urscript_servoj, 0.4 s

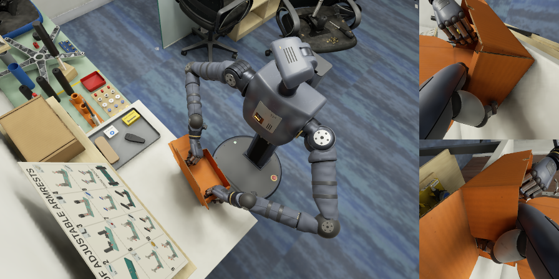R joints 2 57 -37 130 31 -35 -44, 427 -164 765, 71 -5 -70, 5 100 -1, 0, tips 17 40 124, 21 52 126, 4 49 125, -12 47 121, -26 49 109. L joints 67 48 -97 113 -117 24 136, 477 58 771, 55 -16 -82, 24 97 -3, 5, tips 16 -40 121, 21 -60 124, 4 -60 124, -12 -61 121, -27 -62 109. Torso joints 622. Base. Camera 763 205 2015, -36 -28 -89, -71 70 7
servoj([0.0324, 0.9940, -0.6420, 2.2691, 0.5337, -0.6070, -0.7701]) # right
rq_move(255) # right
set_thumb([0.017, 0.040, 0.124]) # right
set_index([0.021, 0.052, 0.126]) # right
set_middle([0.004, 0.049, 0.125]) # right
set_ring([-0.012, 0.047, 0.121]) # right
set_little([-0.026, 0.049, 0.109]) # right
servoj([1.1699, 0.8430, -1.6950, 1.9722, -2.0398, 0.4178, 2.3687]) # left
rq_move(242) # left
set_thumb([0.016, -0.040, 0.121]) # left
set_index([0.021, -0.060, 0.124]) # left
set_middle([0.004, -0.060, 0.124]) # left
set_ring([-0.012, -0.061, 0.121]) # left
set_little([-0.027, -0.062, 0.109]) # left
set_torso([0.622])
set_base([0.000, 0.000, 0.0000])

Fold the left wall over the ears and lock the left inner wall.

servoj([0.0333, 0.9939, -0.6447, 2.2682, 0.5359, -0.6042, -0.7731]) # right
set_thumb([0.021, 0.076, 0.103]) # right
set_index([0.017, 0.022, 0.108]) # right
set_middle([0.005, 0.037, 0.118]) # right
set_ring([-0.012, 0.046, 0.120]) # right
set_little([-0.027, 0.048, 0.109]) # right
servoj([1.1648, 0.8577, -1.6834, 1.9862, -2.0581, 0.4166, 2.3747]) # left
rq_move(255) # left
set_thumb([0.018, -0.060, 0.113]) # left
set_index([0.020, -0.049, 0.121]) # left
set_middle([0.004, -0.051, 0.121]) # left
set_ring([-0.012, -0.057, 0.120]) # left
set_little([-0.027, -0.059, 0.109]) # left
set_base([0.000, 0.000, -0.0004])
